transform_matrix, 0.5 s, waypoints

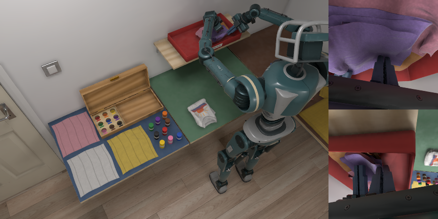R 595 -38 381, 26 45 -85, -92 -14 -36, 3. L 667 -1 365, 24 -56 -79, 97 14 20, 3. Base. Camera -501 871 1570, 50 -21 -84, -37 -93 2
right matrix: 0.282 -0.924 0.260 0.595 -0.881 -0.142 0.451 -0.038 -0.379 -0.356 -0.854 0.381; gripper: 0.003
left matrix: -0.003 0.970 0.243 0.667 0.818 0.142 -0.558 -0.001 -0.575 0.197 -0.794 0.365; gripper: 0.003
base: 0.000 0.000 0.000

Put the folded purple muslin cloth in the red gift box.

right matrix: 0.283 -0.924 0.258 0.596 -0.881 -0.144 0.450 -0.038 -0.379 -0.354 -0.855 0.381; gripper: 0.018
left matrix: -0.005 0.970 0.241 0.668 0.820 0.142 -0.554 -0.001 -0.572 0.195 -0.797 0.364; gripper: 0.007
